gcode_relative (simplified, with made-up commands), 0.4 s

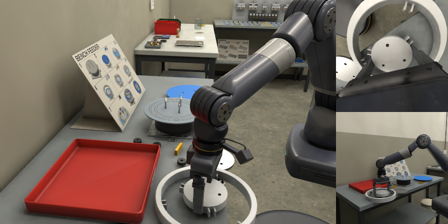R 347 493 30, -1 0 -100, -5 100 0, 103. Camera 216 1001 479, 37 -83 -42, -91 -42 1

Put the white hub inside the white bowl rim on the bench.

G91 G1 X-0.6 Y0.2 Z-13.3 A0.0 B0.0 C0.0 S93.4
